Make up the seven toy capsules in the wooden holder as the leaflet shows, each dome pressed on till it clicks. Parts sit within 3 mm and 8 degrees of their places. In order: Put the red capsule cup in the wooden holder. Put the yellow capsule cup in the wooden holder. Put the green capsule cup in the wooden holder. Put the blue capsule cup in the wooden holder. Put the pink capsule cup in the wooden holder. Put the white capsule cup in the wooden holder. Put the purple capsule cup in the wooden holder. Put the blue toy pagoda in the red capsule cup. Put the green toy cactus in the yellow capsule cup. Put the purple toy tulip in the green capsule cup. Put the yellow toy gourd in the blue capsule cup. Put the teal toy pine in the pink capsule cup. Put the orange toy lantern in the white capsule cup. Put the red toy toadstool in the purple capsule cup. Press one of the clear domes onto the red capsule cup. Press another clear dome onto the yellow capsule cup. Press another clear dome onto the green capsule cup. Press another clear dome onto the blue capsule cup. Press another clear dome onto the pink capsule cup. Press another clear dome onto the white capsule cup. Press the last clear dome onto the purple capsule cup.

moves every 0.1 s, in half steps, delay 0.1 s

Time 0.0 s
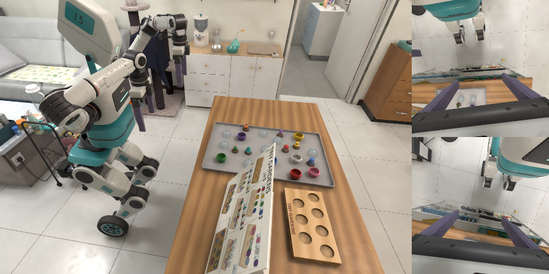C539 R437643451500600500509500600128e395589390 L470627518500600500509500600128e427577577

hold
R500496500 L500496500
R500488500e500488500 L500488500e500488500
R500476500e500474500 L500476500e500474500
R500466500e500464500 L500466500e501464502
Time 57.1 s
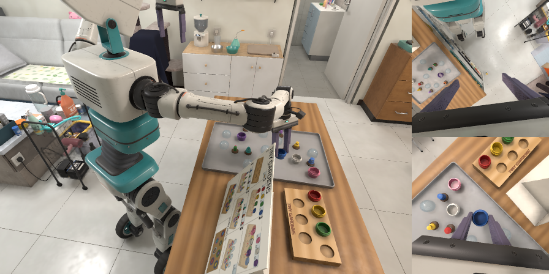C539 R585672426510597478409500458046e535591379 L461582534500600500423500564128e388533531

R555500400
R551500398499502498500
R544500395
R536500393499502498500
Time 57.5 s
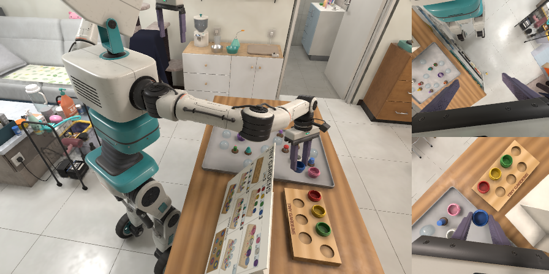C539 R597672404509597478408499460046e532592372 L461582533500600500423500564128e388533531

R529500393
R522500390500502500500
R515500388500504500500
R508500387
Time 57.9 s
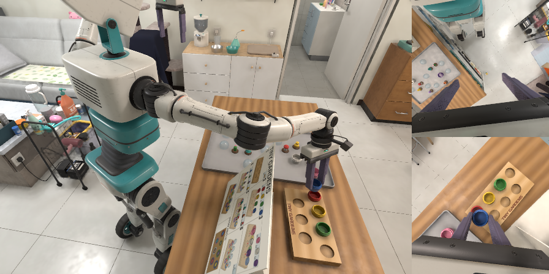C539 R602672380508597478408499461046e528593365 L461582533500600500423500564128e388533531

R501500387499502498500
R495498389499502498500
R488498389
R482502390499502498500e472508468
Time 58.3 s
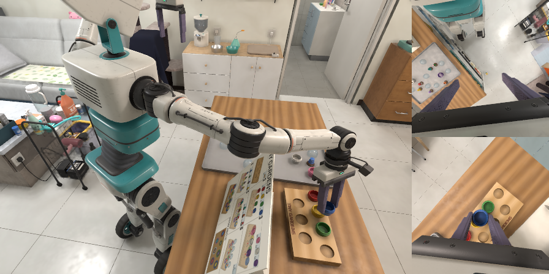C539 R602672355509597478407500463046e522593358 L461582533500600500423500564128e388533531

R477510398e473510472
R477518413500502500500e480508480
R485528443e490506492
R493532474
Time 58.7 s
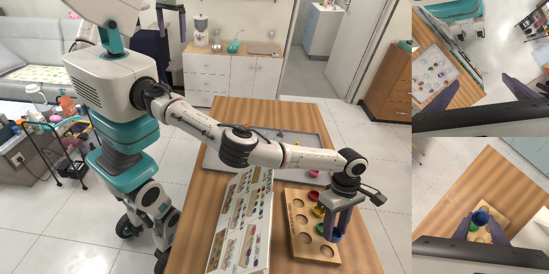C539 R598675335508597478407500464046e518595353 L461582533500600500423500564128e388532531

R497522492
hold
hold
hold
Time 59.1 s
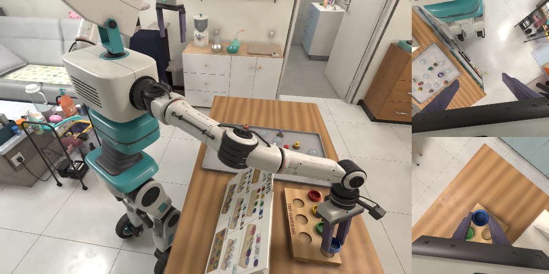C539 R597679333509597478407500464046e518595353 L461582533500600500423500564128e388533531

hold
R501512502
R500526500
R500530500
R500528500
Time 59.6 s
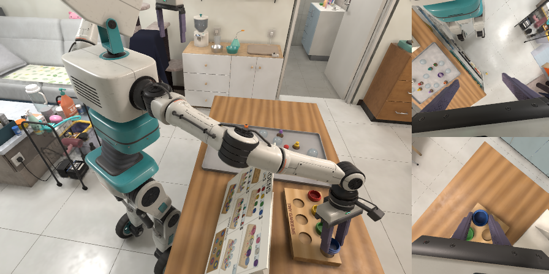C539 R597682333508597478407500464046e520595355 L461582533500600500423500564128e388533531

R500520500
R500514500
R500512500
R500512500
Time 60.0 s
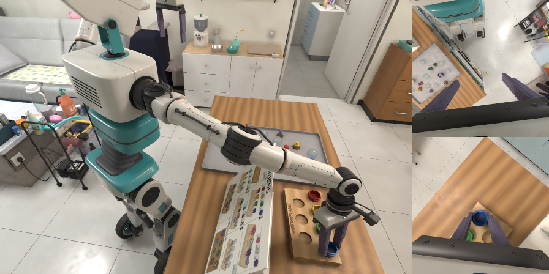C539 R597687333508597478407500464046e521595357 L461582533500600500423500564128e388533531

R500508500
hold
hold
R500502500498500501514
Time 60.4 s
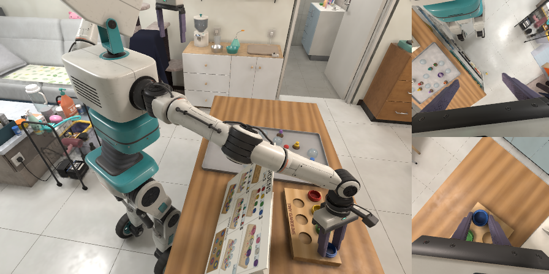C539 R597688333509597478407500464046e522595357 L461582534500600500423500564128e388533531

hold
R500502500500500500500
hold
hold
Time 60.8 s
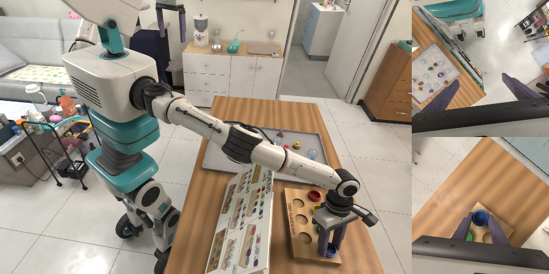C539 R597688333509597478407500464060e522595357 L461582533500600500423500564128e388533531

R500500500
hold
hold
hold
R500484500
